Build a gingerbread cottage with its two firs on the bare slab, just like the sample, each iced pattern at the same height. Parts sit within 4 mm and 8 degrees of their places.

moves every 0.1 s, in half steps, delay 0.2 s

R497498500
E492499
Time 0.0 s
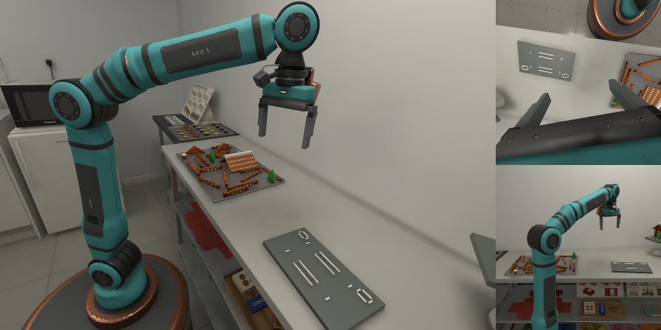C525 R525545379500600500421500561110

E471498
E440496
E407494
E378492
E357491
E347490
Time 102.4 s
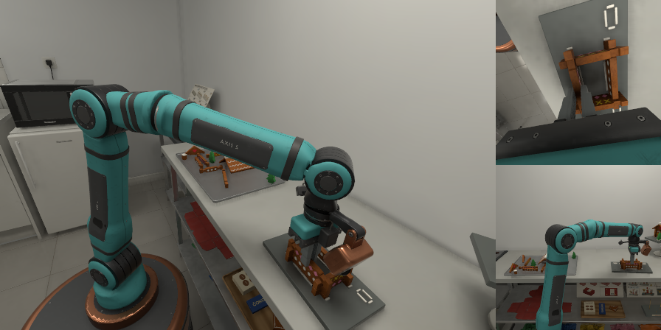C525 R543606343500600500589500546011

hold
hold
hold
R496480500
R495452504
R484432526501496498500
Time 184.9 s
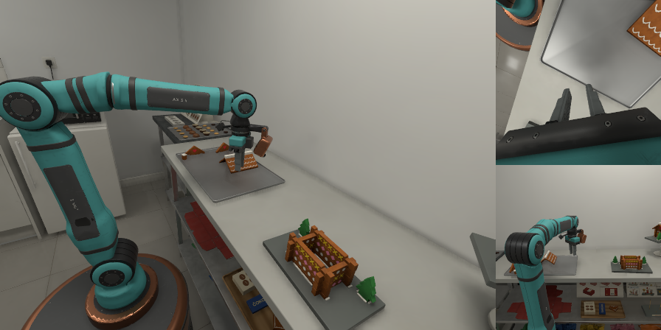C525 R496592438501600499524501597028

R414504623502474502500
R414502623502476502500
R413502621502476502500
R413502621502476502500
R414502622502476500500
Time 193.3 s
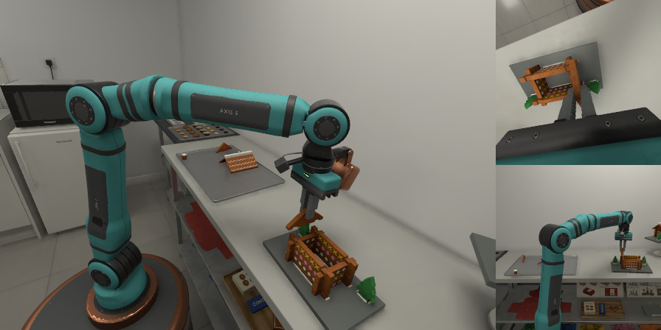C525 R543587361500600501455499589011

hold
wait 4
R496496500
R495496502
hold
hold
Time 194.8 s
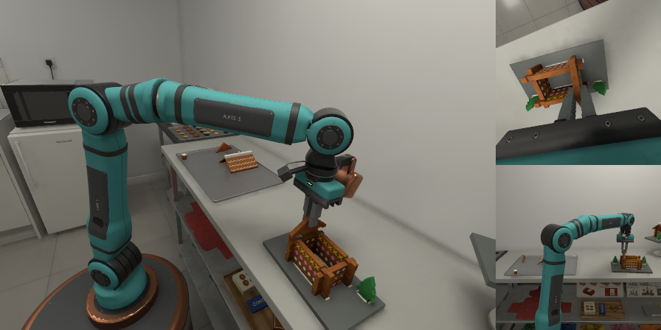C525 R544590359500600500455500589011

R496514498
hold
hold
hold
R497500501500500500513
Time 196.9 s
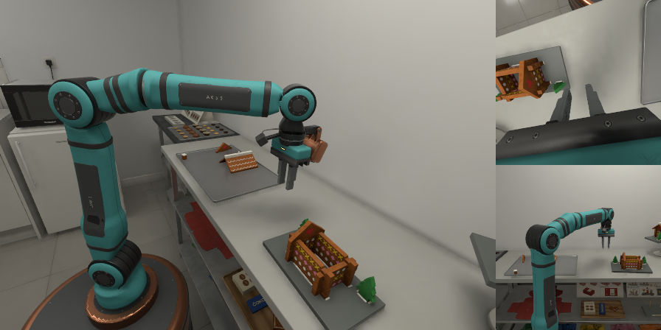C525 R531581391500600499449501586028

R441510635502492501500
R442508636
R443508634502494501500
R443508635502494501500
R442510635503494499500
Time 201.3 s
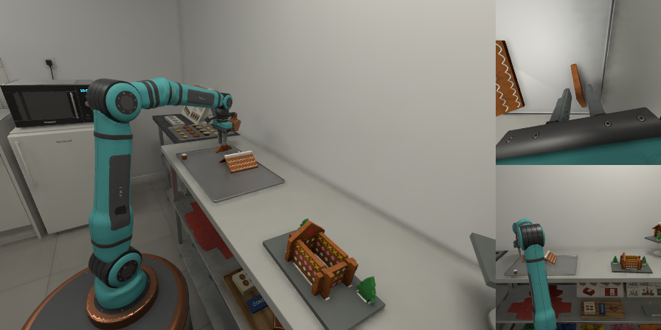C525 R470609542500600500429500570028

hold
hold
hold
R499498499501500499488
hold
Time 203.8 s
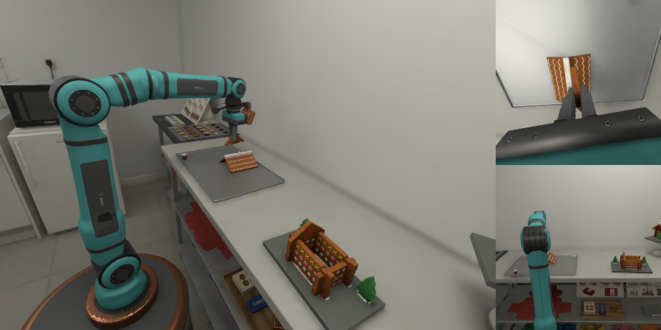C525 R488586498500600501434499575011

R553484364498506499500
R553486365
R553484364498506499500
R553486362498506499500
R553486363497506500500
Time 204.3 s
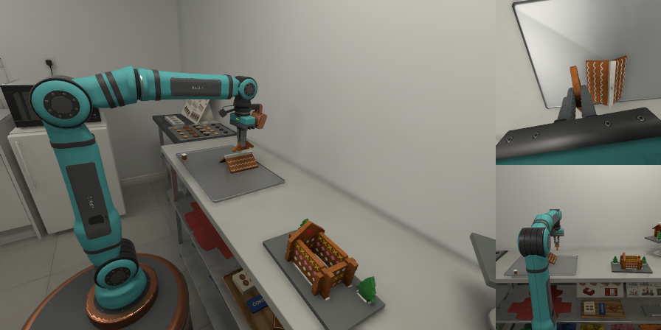C525 R499583470500600501437499578011

R553486364497506500500
R554486365
R553486364498506499500
R553486362498506499500
R552486362498506499500
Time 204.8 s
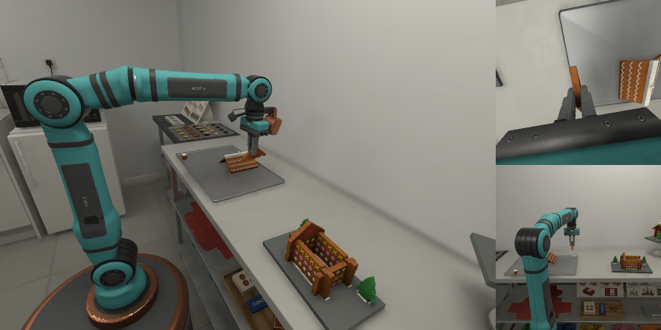C525 R510580442500600501440499580011

R552488363498506499500
R553488363498506499500
R553488364
R552486364497506501500
R553488364
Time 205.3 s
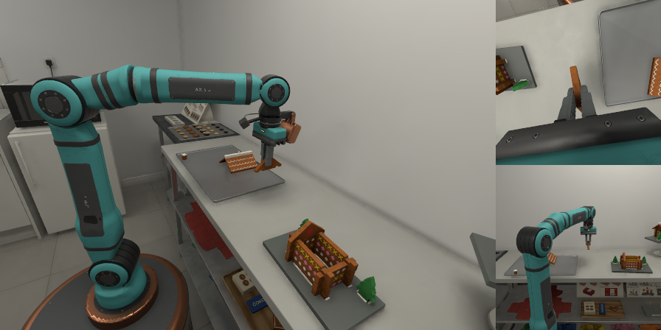C525 R521578415500600501444499583011

R552488364498506499500
R553488363498506499500
R554490364498506499500
R553492363498506499500
R553494364
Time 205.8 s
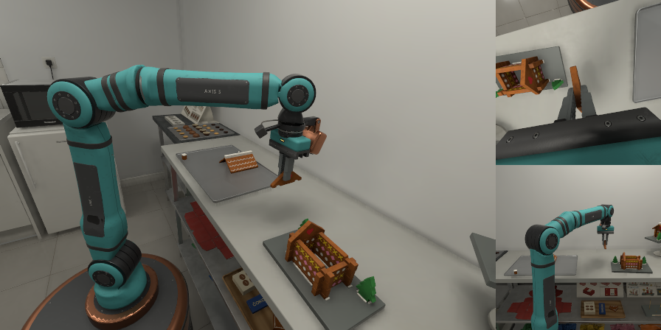C525 R532576387500600501447499585011

R552496363498506499500
R553498364497506501500
R553504362497506501500
R554516365497506501500
R550530370498506499500
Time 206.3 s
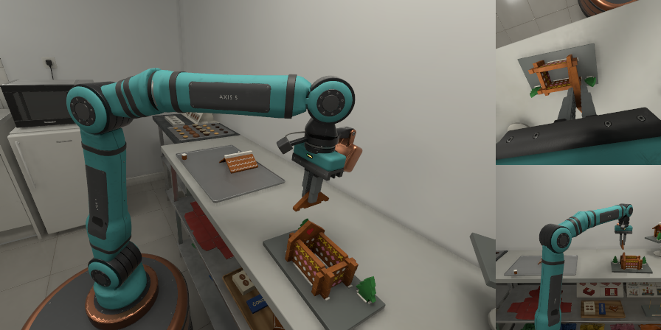C525 R543575360500600501451499587011

R541554392498506499500
R530572419498506499500
R516574452
R507562477
R500538491
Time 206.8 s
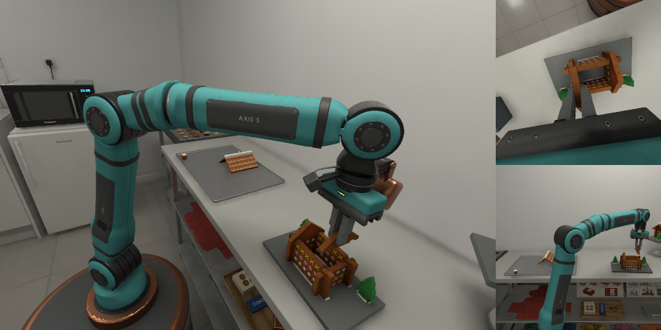C525 R553584337500600500455500589011

hold
R498504499
hold
hold
R497498501
hold
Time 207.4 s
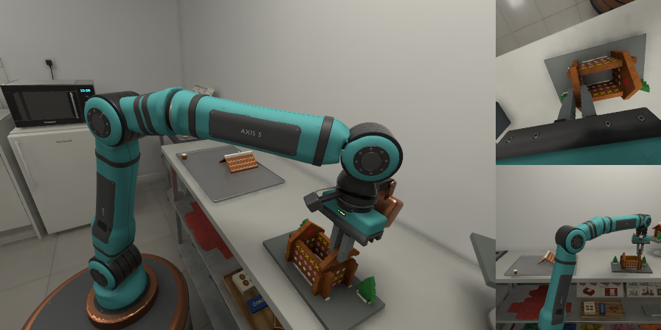C525 R553591335500600500455500589011

R495498502
hold
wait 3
R497508501
R497518501
R497524501
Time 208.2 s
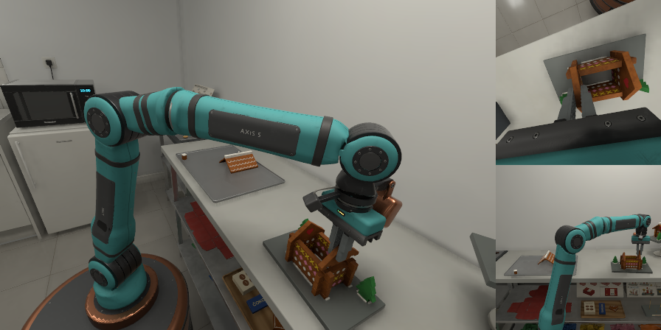C525 R553591335500600500455500589011

R498524499
hold
hold
R496500500
hold
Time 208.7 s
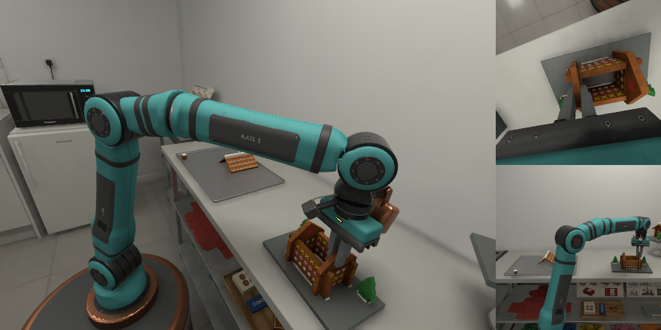C525 R553596335500600500455500589011

hold
hold
R498498499500500500513
hold
hold
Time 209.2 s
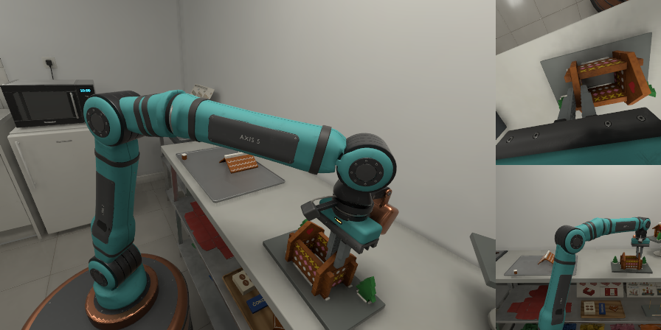C525 R553596335500600500455500589013

hold
R496480500
R496450500
R492418512
R486396529
R477404560500498500506
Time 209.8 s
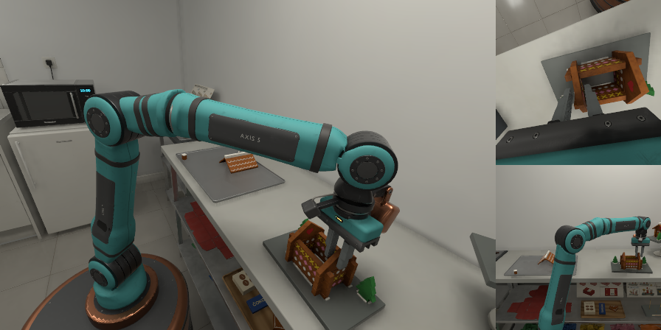C525 R553594335500600500455500589024

R464432594
R453464620500496500500
R447488635
R445498638
R448502640502498501500
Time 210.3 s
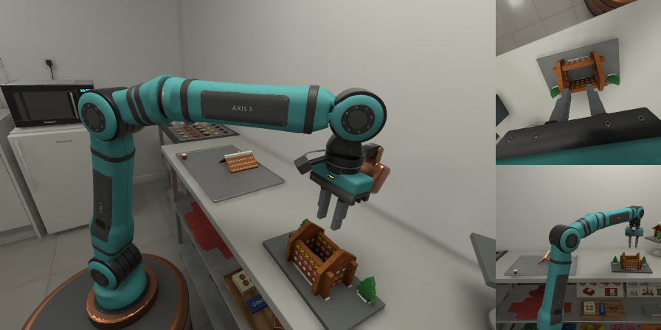C525 R548578349500600499454501589030

R447504639
R447506639503498499500
R446506639503498499500
R446506639
R447506640502498501500
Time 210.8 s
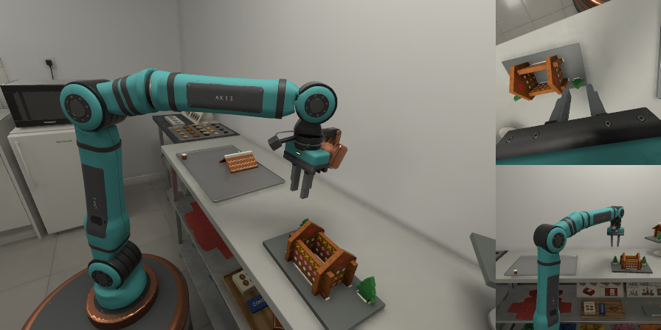C525 R538579377500600499453501588030

R447508640
R447508640500498500500
R446508639
R448506640503496499500
R447506640
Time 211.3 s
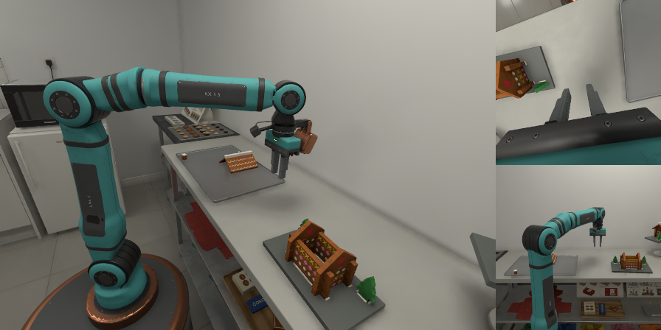C525 R528581406500600499452501588030

R447506640
R448508640502498501500
R447508640
R447508640502498501500
R446508640503498499500
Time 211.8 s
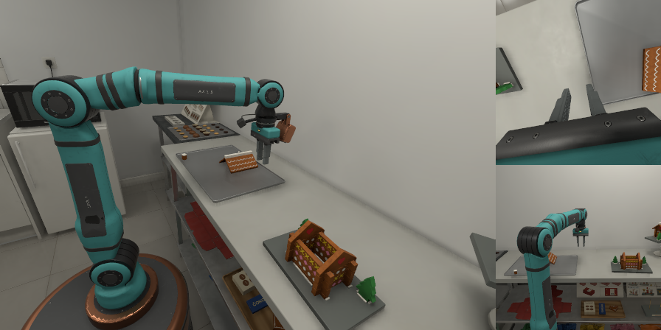C525 R517582435500600500450501587030

R446508640
R447508641503498499500
R449508642502498501500
R448508642
R449512640502498501500
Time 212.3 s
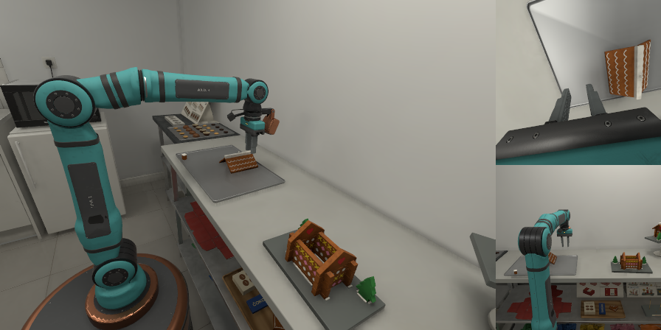C525 R507585463501600500449501586030

R451522632
R456540618503496499500
R465552591
R479556557
R490544527
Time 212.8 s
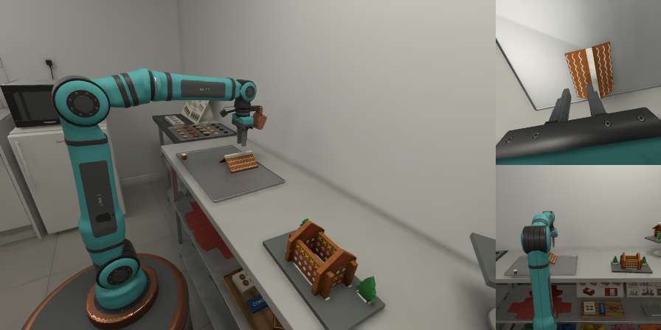C525 R497588491500600500447501585030

hold
R499510502500500500500
hold
hold
hold
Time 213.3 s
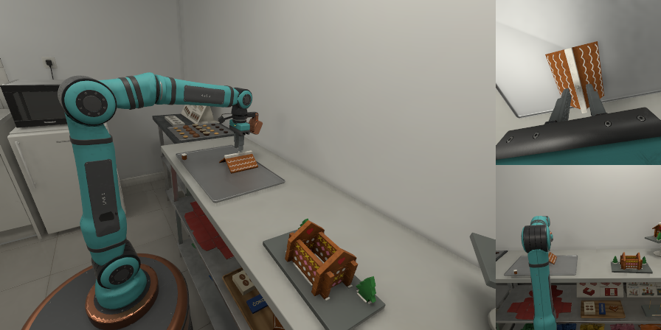C525 R494597498500600500447500585030

hold
hold
R499498497
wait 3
R499522497
R501544498
R501548498
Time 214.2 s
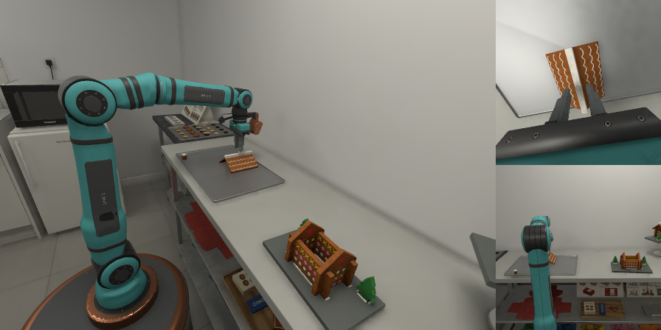C525 R495597498500600500447500585030

R500532500
R498514499
hold
hold
R498498499500500500488
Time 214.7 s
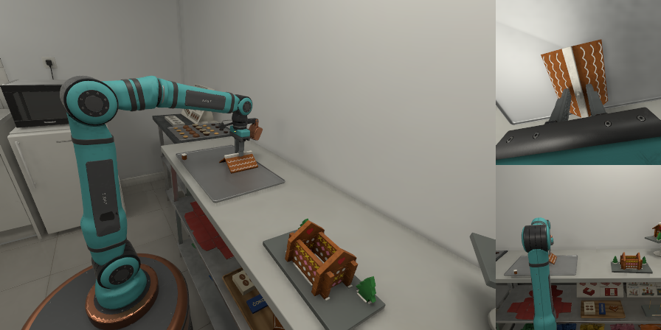C525 R495604498500600500447500585030

hold
hold
hold
R498498499500500500482
hold
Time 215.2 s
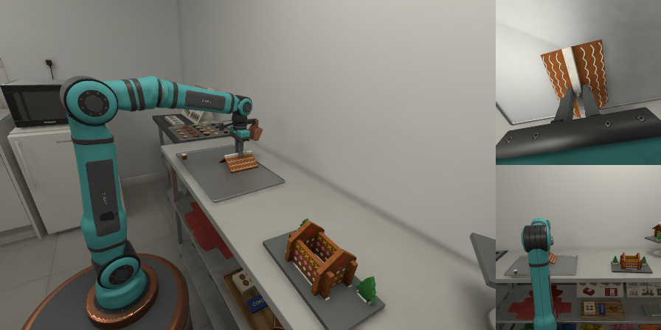C525 R495605498500600500447500585018

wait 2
R498492499
R498466499
R499434494500502500500
R506406475500512500500
R515396453500524500500
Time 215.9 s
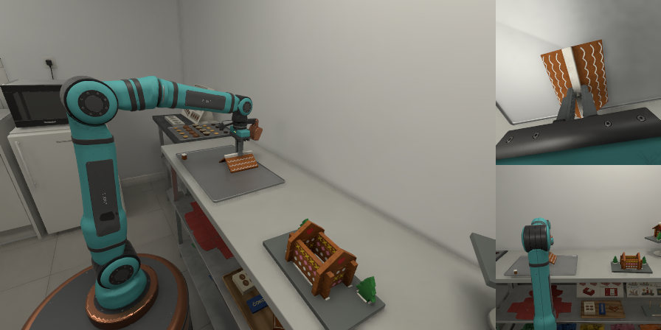C525 R495603498500600500447500585013

R528412419500534500500
R537434392500540500500
R545454373500540500500
R546464365500540500500
R548470362498540499500
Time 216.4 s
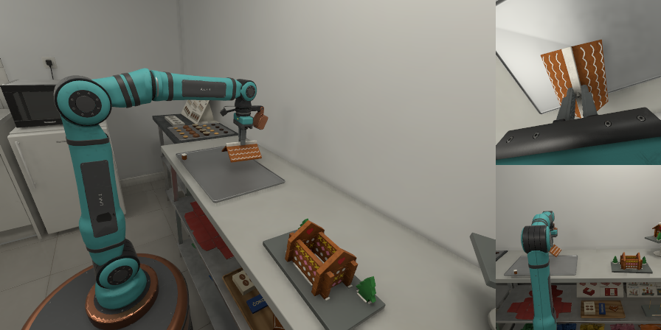C525 R499586487500600500461500592013

R548470362498540499500
R548470361498540500500
R547470362498540498500
R548472360498540498500
R547472360498540498500
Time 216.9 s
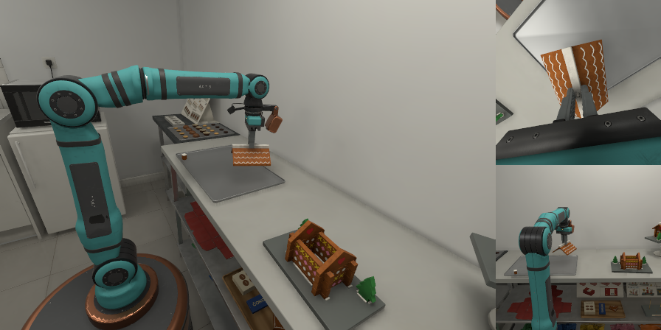C525 R509580460500600501489499599013

R549472360498540500500
R549472361498540500500
R550472361498540500500
R548472361498538500500
R549472361498538500500
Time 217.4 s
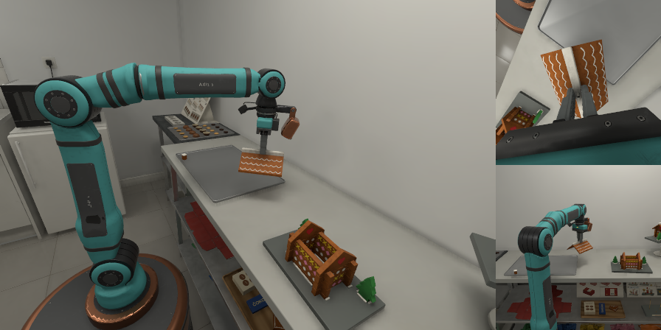C525 R519574431500600501518499598013

R548472360498540499500
R548474362497540499500
R547476360497540499500
R548480360497540499500
R549486359500540500500
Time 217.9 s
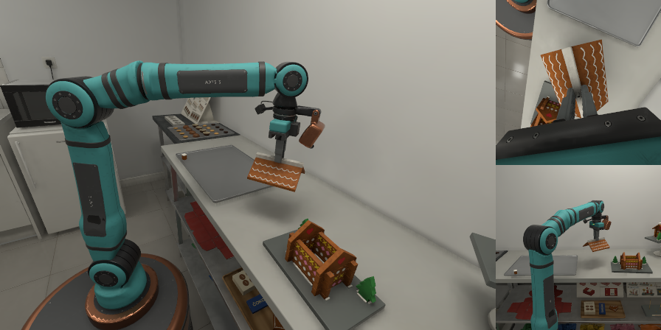C525 R530569403500600501545499589013

R549488359500540500500
R550492359500540500500
R550496360497540500500
R549500362497542500500
R544510373497542500500
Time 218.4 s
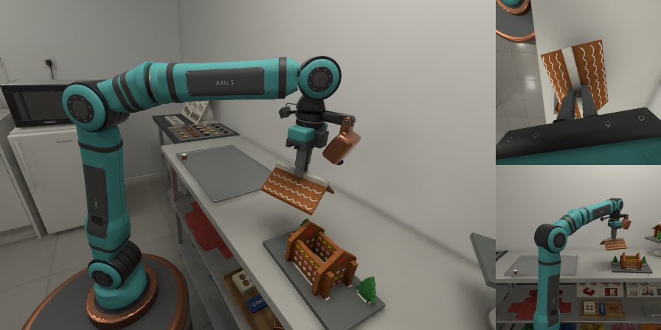C525 R540566375500600501568499573013

R538520391498542499500
R526532422498532499500
R515536452500522500500
R506526478
R500514491
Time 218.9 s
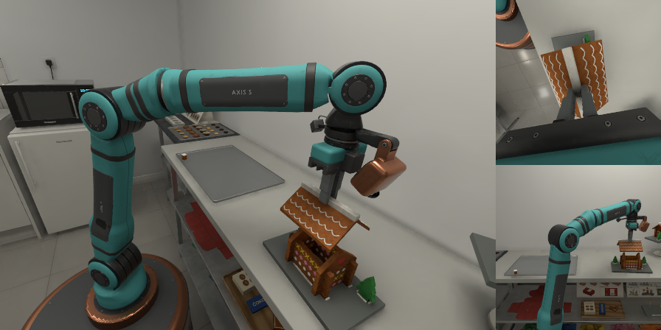C525 R549569350500600501586499551013

hold
hold
hold
hold
hold
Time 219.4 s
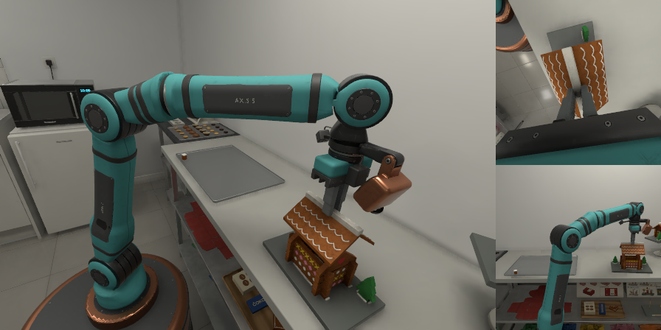C525 R550573347500600501588500547013

hold
R495496502
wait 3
R498496499
hold
hold
R498524499498500499500
R498550499
R497566501
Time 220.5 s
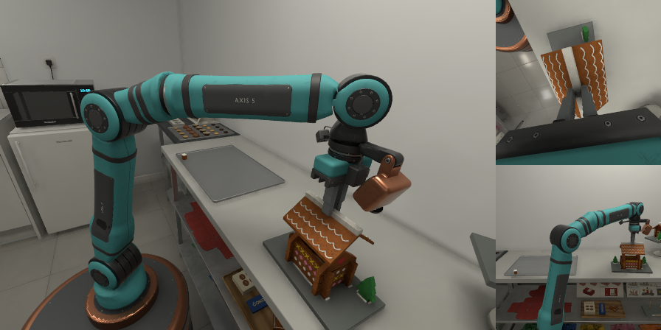C525 R550573348500600501588500547013

R497564501
R496550500
R496534500
R496518500
hold
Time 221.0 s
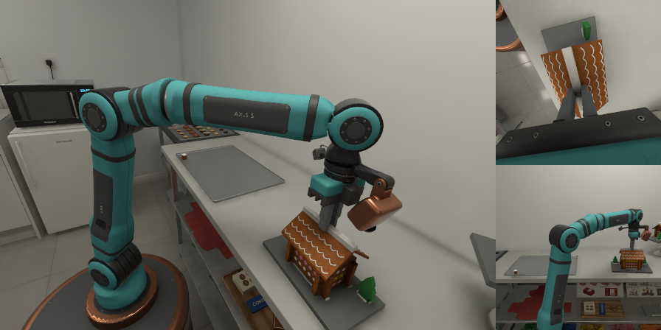C525 R550584348500600500588500547013

hold
R498498499
hold
hold
R497498501500500500513
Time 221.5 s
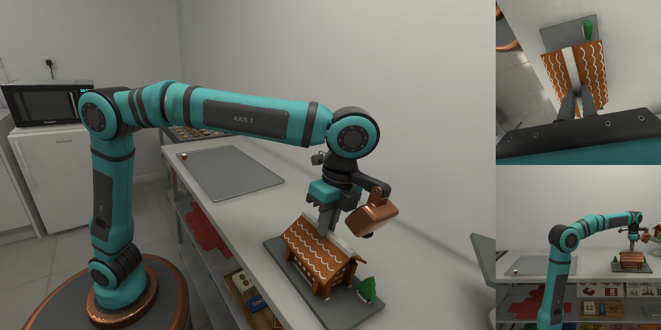C525 R550587348500600500588500547013

hold
hold
hold
R495482502
R490452506501498498500
R473434529501496498500
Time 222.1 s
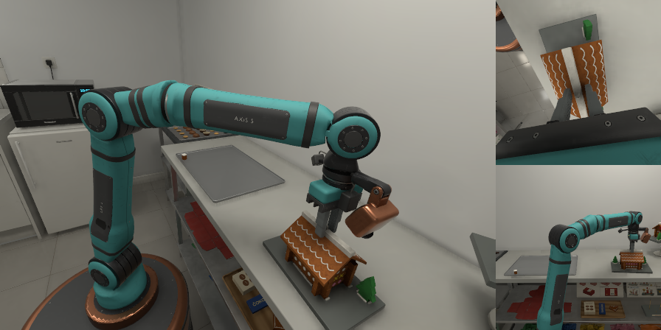C525 R550587348500600500588500547026

R450432560501492498500
R427452590500490500511
R413474607500490500500
R409490614500490500500
R408502615502490501500
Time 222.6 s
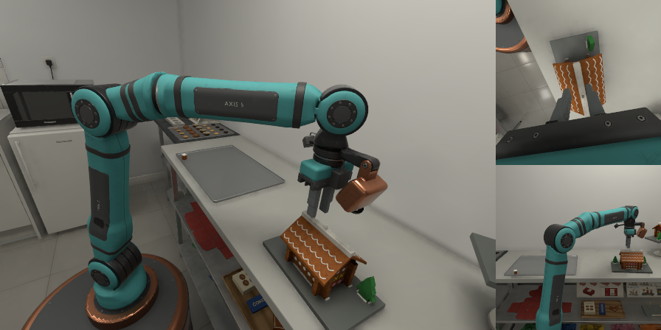C525 R544577356501600500587500550037

R408508615502490501500
R406510615502492501500
R406512615500492500500
R405512617500492500500
R407514615502490501500
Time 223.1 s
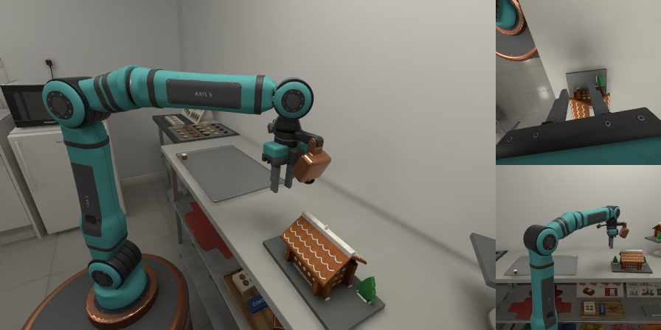C525 R526577379500600500583500556037

R407516615502490501500
R407516615503492500500
R408516616503492500500
R407516615503492500500
R407516615502490501500
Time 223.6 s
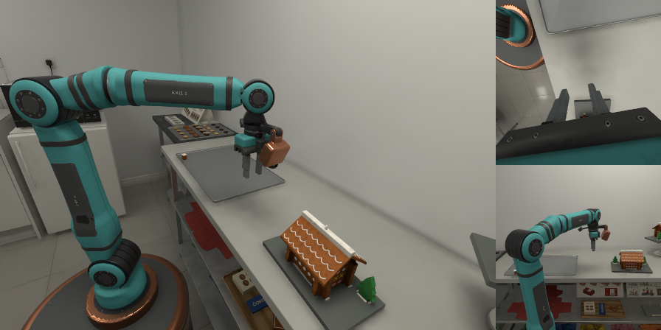C525 R507581403500600499579500561037

R408516616502490501500
R409516617502492501500
R409518617502492501500
R409518617503492500500
R408518616503490500500
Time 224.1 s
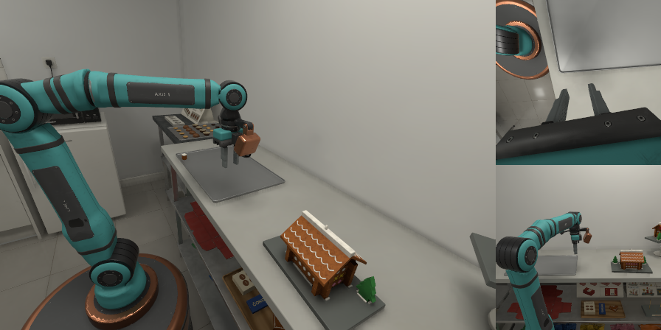C525 R488585427500600499575500566037

R408516616503490500500
R408516616501492501500
R407518616501492501500
R408518617501492501500
R408518617501490501500
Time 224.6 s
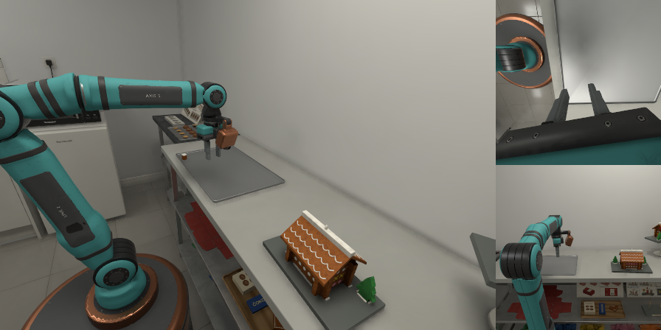C525 R470589451501600499571500570037

R409516616501490501500
R409516616501492501500
R409516616503492500500
R407518618503492500500
R409520617503490503500
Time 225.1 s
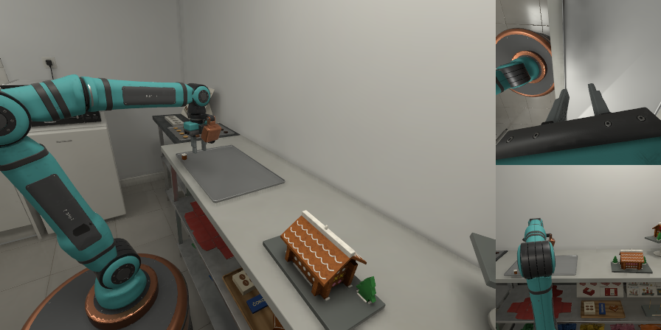C525 R451593475501600499567500575037

R409522618503490503500
R415534610501490502500
R424550597501490502500
R444562572501492502500
R467562543
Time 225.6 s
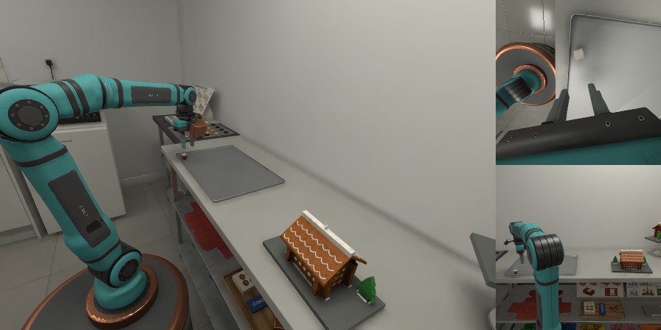C525 R433597499501600499562500579037

R484548519
hold
R498510501
hold
hold
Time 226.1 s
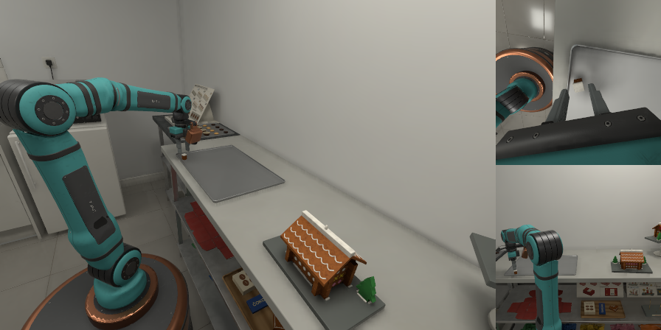C525 R426609508500600499559500581037

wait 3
R500498497
hold
hold
R500518497500498500500
R500538497
R500540497
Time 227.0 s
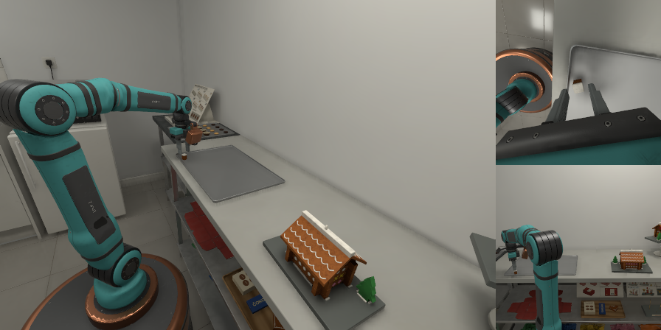C525 R426609508500600500559500581037

R500528497
R500512497
hold
hold
R499498498502498499488
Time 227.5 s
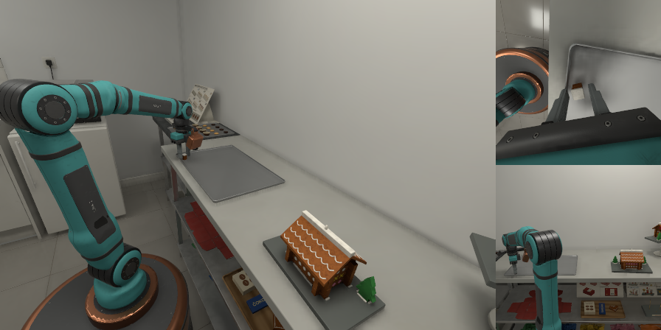C525 R426615508500600500558500581037

R499498498
hold
R499498498500500500500
R499498498500500500475
hold
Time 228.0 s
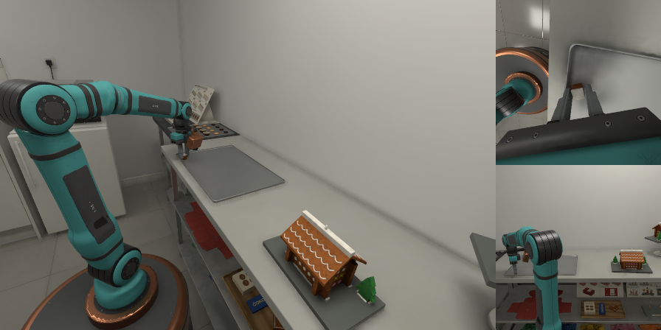C525 R426615508501600500558499582025

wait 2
R499494498
R499466498
R503436493500502500500
R517408476500504500500
R536402450500506500500
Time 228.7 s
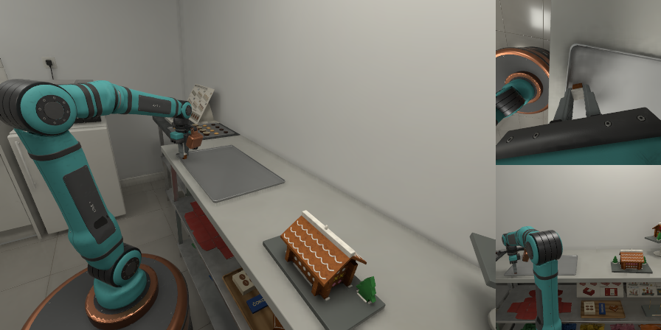C525 R426613508500600500558500582020

R559416421500508500500
R574440401500510500500
R585460389500510500500
R589472383499510498500
R589476381499510498500
